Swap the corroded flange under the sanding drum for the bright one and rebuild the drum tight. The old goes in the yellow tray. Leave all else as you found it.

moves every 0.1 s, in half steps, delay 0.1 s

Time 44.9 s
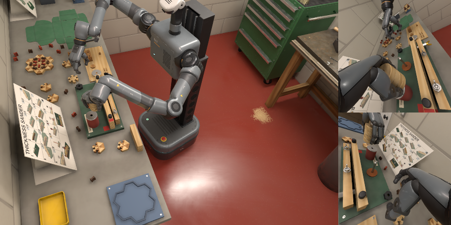C553 R400770516514599496456502410038t517509615i527583616m506544575r487540566e423720629 L429769450500600500572500431045t517484624i526422625m506423625r485430621e525754444

R539496384493498484500 L545500415
R539496384491498483500e469508406 L541500422
R538504390491498483500e477508408 L534500434
R528544419493498489500 L524500454
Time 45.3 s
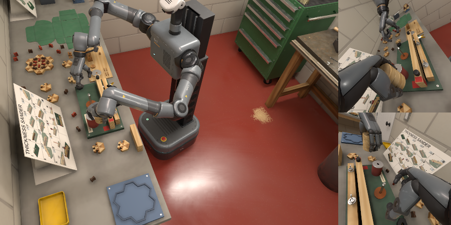C553 R409770491527596492458504409038t517509615i527583616m506544575r487540566e416722608 L438769433500600501572500431045t516484623i526422625m506423625r485430621e530753442

R515588453496498495500 L513498473
R504606481497500498500 L505498491498500499500
R499602497 L500498500
R498576503e496526495
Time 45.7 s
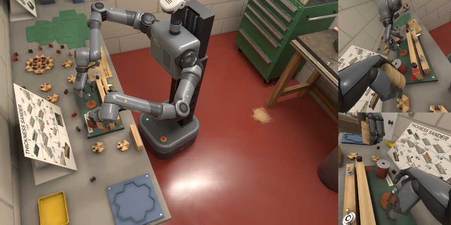C553 R411790484529595490459504409038t517509615i527583616m506544575r487540566e414731601 L440769430500600500572500431045t516484623i526422625m506423625r485430621e531752442

R501546503
R500520500
R501510503500500500500
R499502502
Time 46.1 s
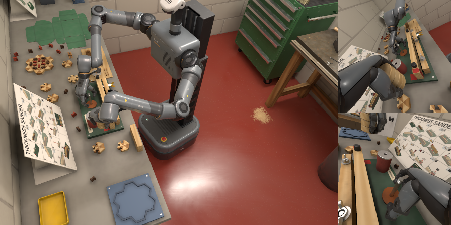C553 R411796485529595490459503409038t517509615i527583616m506544575r487540566e414733601 L440770429500600500572500431045t516484623i526422625m506423625r485430621e531752442

hold
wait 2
R502500501
R503506499
R503510499
